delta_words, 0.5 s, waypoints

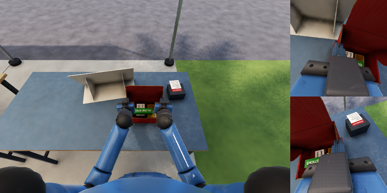R 106 676 458, 7 49 87, 100 2 -9, 2. L -113 675 459, -7 49 87, 100 -3 9, 2. Base. Head 0 54. Camera 1634, 0 81 59, 100 0 0

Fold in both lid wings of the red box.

R right 2 down 29 near 26 tipaway 16 ccw 3 tipright 1 close 2 L left 4 down 31 near 26 tipaway 16 cw 3 tipleft 1 close 2 E501500
